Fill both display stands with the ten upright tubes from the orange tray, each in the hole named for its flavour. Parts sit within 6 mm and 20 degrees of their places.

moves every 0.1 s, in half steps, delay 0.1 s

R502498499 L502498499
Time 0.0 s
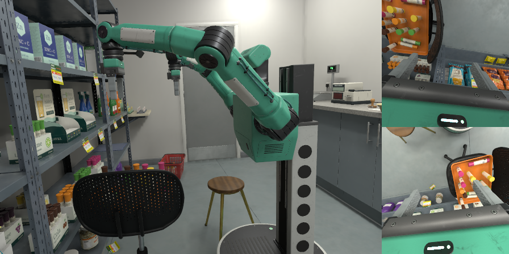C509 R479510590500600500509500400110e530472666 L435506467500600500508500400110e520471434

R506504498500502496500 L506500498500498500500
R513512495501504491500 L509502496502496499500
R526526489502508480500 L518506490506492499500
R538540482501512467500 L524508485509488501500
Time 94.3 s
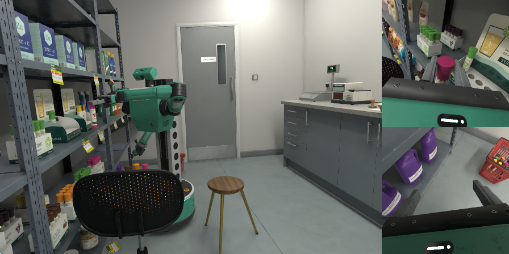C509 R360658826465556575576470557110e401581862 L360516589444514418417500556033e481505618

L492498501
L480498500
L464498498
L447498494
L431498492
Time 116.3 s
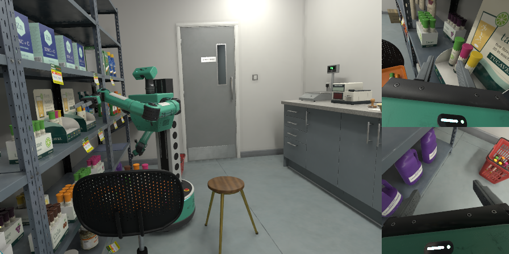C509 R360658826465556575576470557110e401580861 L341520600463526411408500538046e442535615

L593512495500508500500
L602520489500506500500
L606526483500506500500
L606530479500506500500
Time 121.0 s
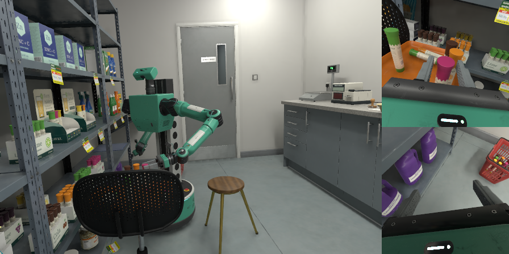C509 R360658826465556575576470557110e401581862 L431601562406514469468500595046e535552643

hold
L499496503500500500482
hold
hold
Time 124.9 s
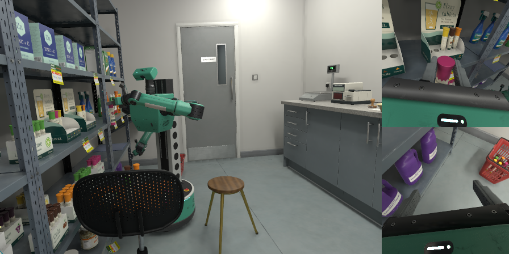C509 R360658826465556575576470557110e401581862 L364518648414514550550500587033e497536617

L429486589501522502500
L430488586500520500500
L438490574500514500500
L450494561500510500500e430482493
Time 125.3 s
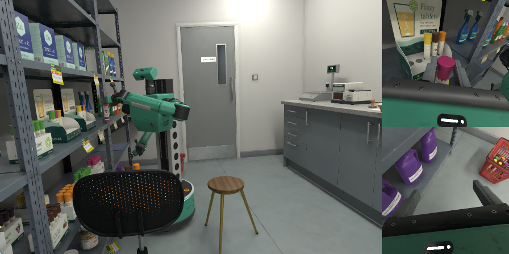C509 R360658826465556575576470557110e401581862 L349516666423514562563500578033e476534613

L468498542500506500500
L481498526500504500500
L492500512
hold
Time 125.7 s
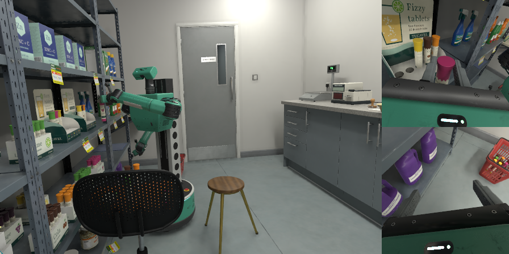C509 R360658826465556575576470557110e401580861 L343516673426514566566500575033e468532612

hold
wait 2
L503498503
hold
hold
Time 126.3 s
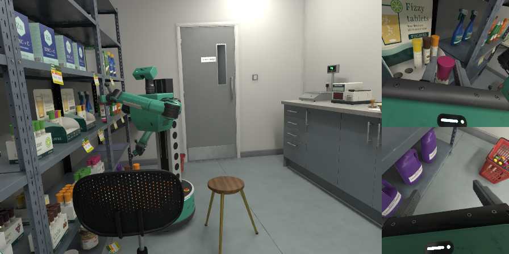C509 R360658826465556575576470557110e401580861 L343516673426514566566500575033e469532612

hold
L492498501
L480498500
L462498497
L446498495
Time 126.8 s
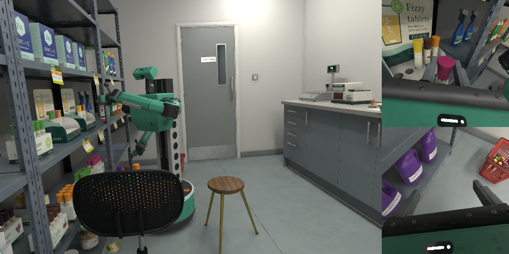C509 R360658826465556575576470557110e401580861 L340516673426514566566500575033e465532612

L428498494
L416496492
L412496492
L414496491
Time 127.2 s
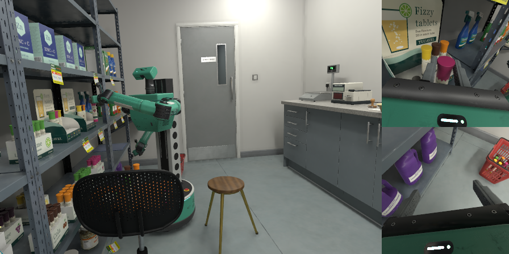C509 R360658826465556575576470557110e401580861 L324515671426514566567500575033e449532614

L421498493
L428498494
L438498496
L448498496
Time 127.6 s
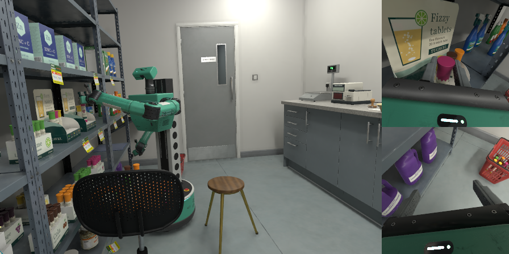C509 R360658826465556575576470557110e401580861 L308515669426514566567500575033e434533617

L464500498
L480502498
L491500499
hold
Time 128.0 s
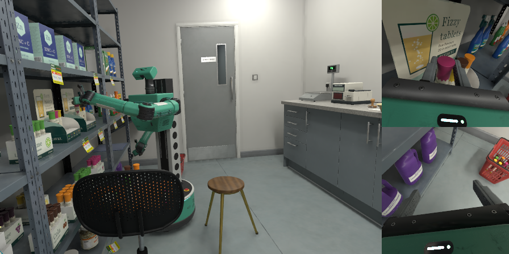C509 R360658826465556575576470557110e401580862 L301516668426514566566500575033e429533619

hold
hold
L503498501
hold
hold
L504498500
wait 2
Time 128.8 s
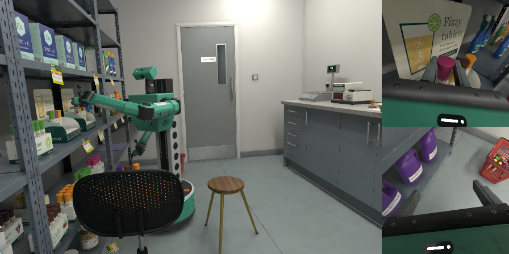C509 R360658826465556575576470557110e401580862 L301516668426514566566500575033e429533619

hold
L501498502
L501502502
L500506500
L500508500
L501508502
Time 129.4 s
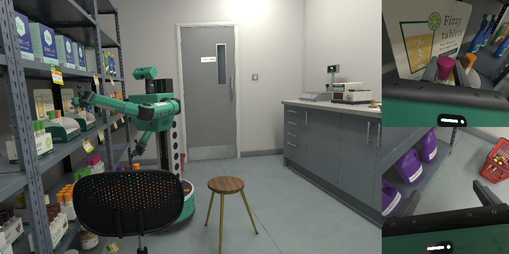C509 R360658826465556575576470557110e401580862 L300517668426514566566500575033e429534619

L501508502
L503508501
L503508501
L503508501
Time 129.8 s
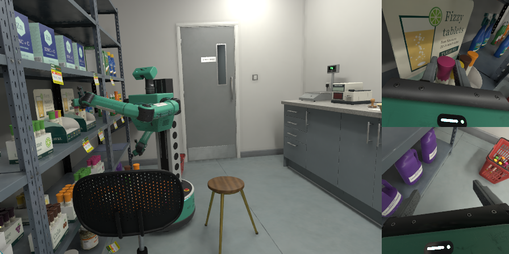C509 R360658826465556575576470557110e401580862 L300519668426514566566500575033e429536619

L503508501e504498498
L503510501e504498498
L503508501e500506500
L501508502
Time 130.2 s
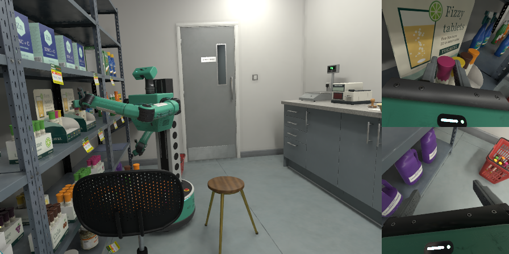C509 R360658826465556575576470557110e401580861 L300522668426514566566500575033e430536619

L501508502
L503508501
L503508501
L503506501
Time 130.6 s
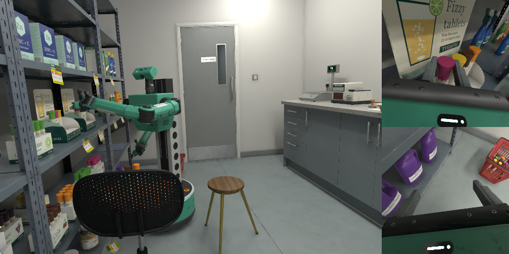C509 R360658826465556575576470557110e401580861 L300524668426514566566500575033e430538619

L501504502
hold
hold
L503498501
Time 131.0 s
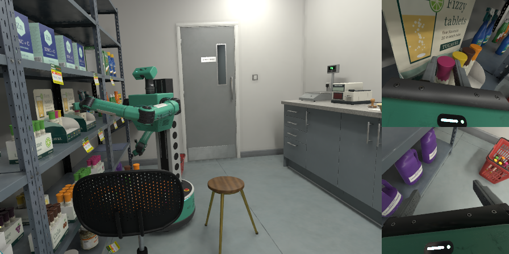C509 R360658826465556575576470557110e401580861 L300525668426514566566500575033e430539619

L503498501500500500513
hold
hold
hold
L502498499
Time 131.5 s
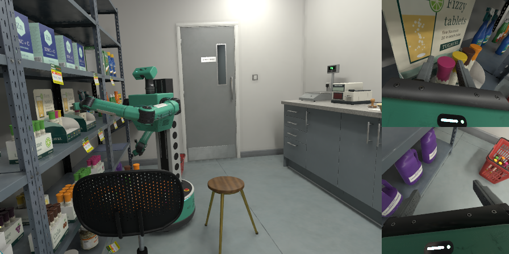C509 R360658826465556575576470557110e401580861 L300525668426514566566500575046e430538619

L508494494
L519488490
L533480486
L545476487
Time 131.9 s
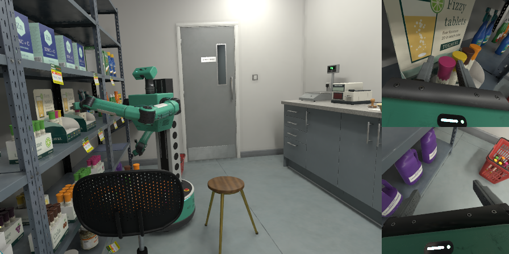C509 R360658826465556575576470557110e401580861 L303523666426514565566500575046e433538618

L561476496
L577478506
L592484511
L598492510
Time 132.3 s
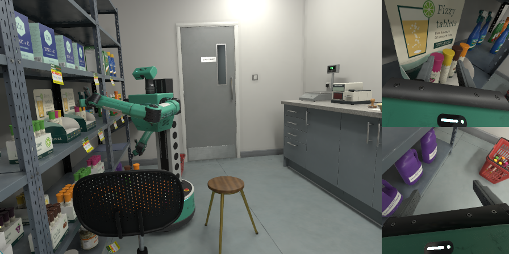C509 R360658826465556575576470557110e401580861 L319519666426514565566500575046e447536614

L593500504498500501500e590500488
L586502494498498501500e588498493
L586506476499494498500
L590512462499490498500
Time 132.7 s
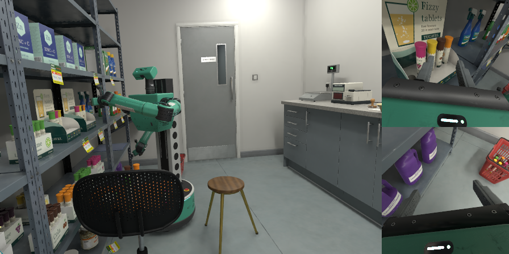C509 R360658826465556575576470557110e401580861 L335519665425514564565501576046e466535612

L590518446499486498500
L590518436500484500500
L584522427499484498500
L580524422499484498500
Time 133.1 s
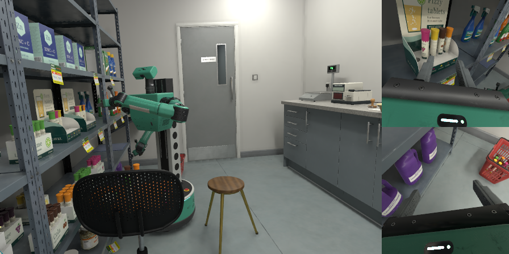C509 R360658826465556575576470557110e401580861 L354523653418515555556500583046e490539615

L576526418499482498500e596510531
L572528415497480499500e596506535
L570526414497478499500
L565528413499476498500
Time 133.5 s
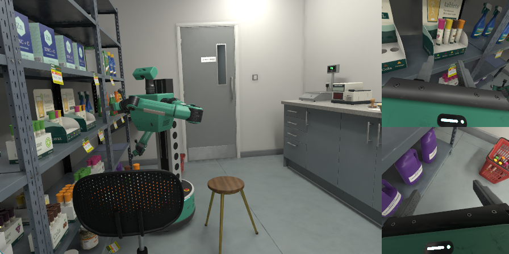C509 R360658826465556575576470557110e401580861 L370529636411517543544501590046e509541623

L562532411498474496500
L561532409498474496500
L558532408499474498500
L558532406499472498500
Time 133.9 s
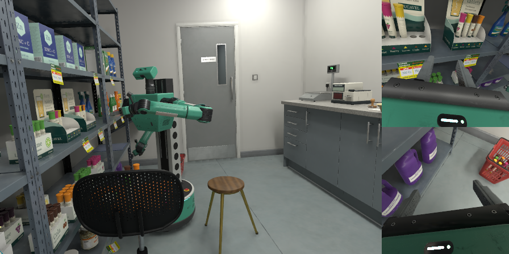C509 R360658826465556575576470557110e401580861 L383536617405519527527500596046e522542630

L556534407498472496500
L553534406498472496500
L551536406501472497500
L551536404501470497500
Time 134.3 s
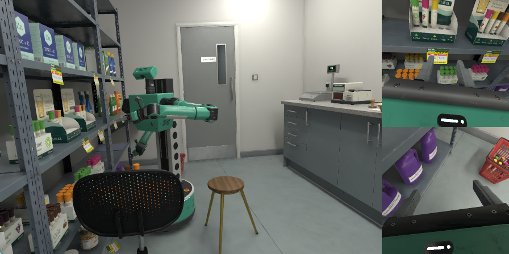C509 R360658826465556575576470557110e401580861 L396544594402520505505500600046e530542636

L551538404498470496500e520494516
L548538403498472496500e510496509
L548540403499474498500e503500503
L546542404501474497500e501508502
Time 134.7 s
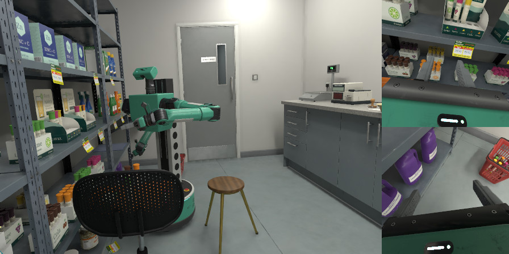C509 R360658826465556575576470557110e401580861 L405551576403522487487501599046e532542638

L544544405501474497500e493508494
L542546406501476497500e487514490
L540548405499478498500e485518489
L541550407499480498500
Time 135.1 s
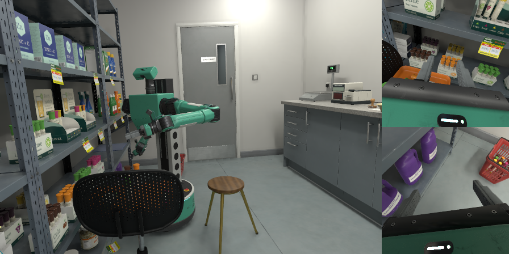C509 R360658826465556575576470557110e401580861 L415561555407524471470500595046e530545636

L537554408501480497500
L535556409501482497500
L528562414499482498500
L526566417500484500500
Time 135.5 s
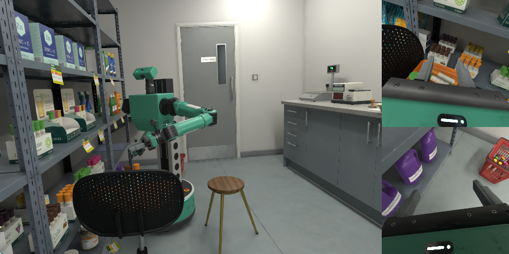C509 R360658826465556575576470557110e401580861 L423575533413525458457500590046e523551632

L518562431500486500500
L511556450499488498500
L505540470
L501528482
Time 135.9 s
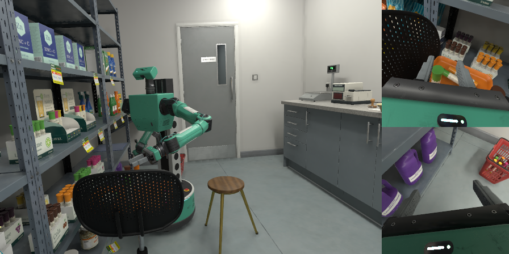C509 R360658826465556575576470557110e401580862 L426586522416526451450501587046e515558629

hold
L500502500
L501496502
hold
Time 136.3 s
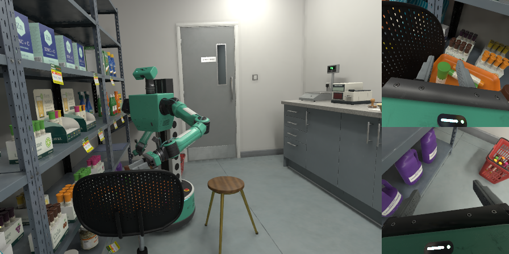C509 R360658826465556575576470557110e401580862 L427589520417526451450501586046e514560628

hold
hold
L497496503
L495494504
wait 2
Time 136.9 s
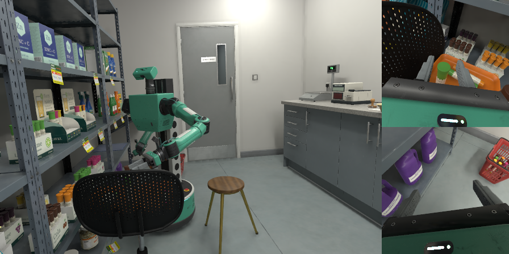C509 R360658826465556575576470557110e401580861 L426589520417526451450501586046e513559628

hold
L496506500
L490518496
L480534493503500501500
L476540489
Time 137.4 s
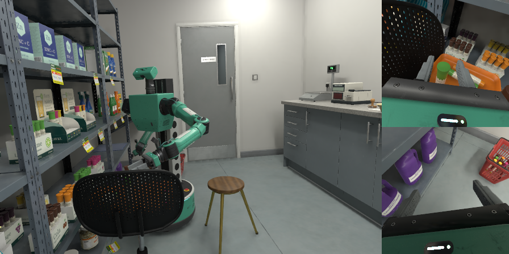C509 R360658826465556575576470557110e401580861 L425592519417526451450501586046e510562627

L476540489
L479532492
L485522496
L493510499
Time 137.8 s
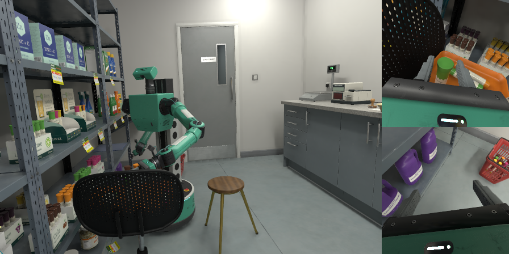C509 R360658826465556575576470557110e401580861 L420600517416526451450499586046e504567626

L496502500
L498498501
hold
L501496502500500500482
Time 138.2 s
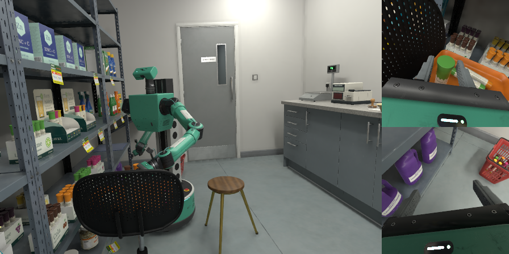C509 R360658826465556575576470557110e401580862 L419601516417526451450500586046e503567625

hold
hold
hold
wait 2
L499486503
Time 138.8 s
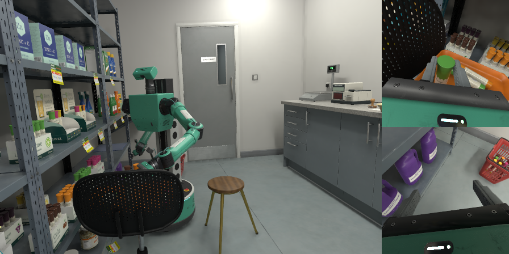C509 R360658826465556575576470557110e401580862 L419601516417526451450499586033e503567625

L499474503
L501452502
L501436502e517460495
L499422503499504498500
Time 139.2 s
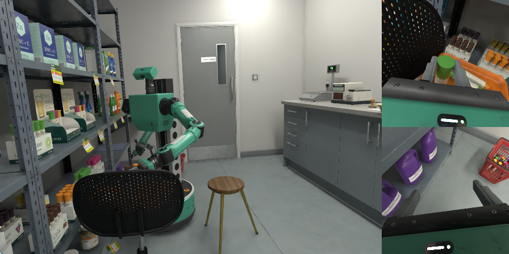C509 R360658826465556575576470557110e401580861 L419593516417526451449499586033e505562625

L500418504499508498500
L498404505498512501500
L500392504498514501500
L497390508500514500500
